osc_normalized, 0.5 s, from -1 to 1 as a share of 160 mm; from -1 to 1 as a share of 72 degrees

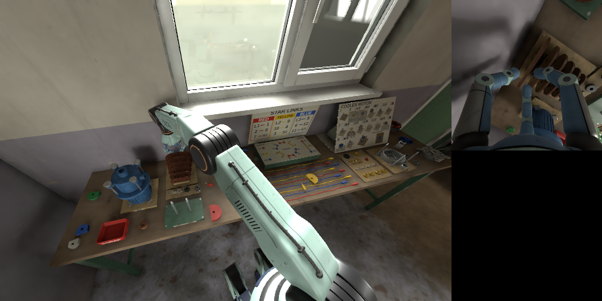R 685 166 853, 21 -4 -98, -95 21 -22, 29, tips 0 -23 147, 19 12 146, -19 12 146. Base. Head -26 46. Camera 52 175 1427, 63 -30 -72, -44 -90 0

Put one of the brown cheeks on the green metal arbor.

[0.005, 0.004, -0.053, 0.000, 0.000, 0.000, 0.58, 0.000, 0.000, 0.000, 0.000, 0.000, 0.000, 0.000, 0.000, 0.000, 0.000, 0.000, 0.000, 0.000, 0.000]
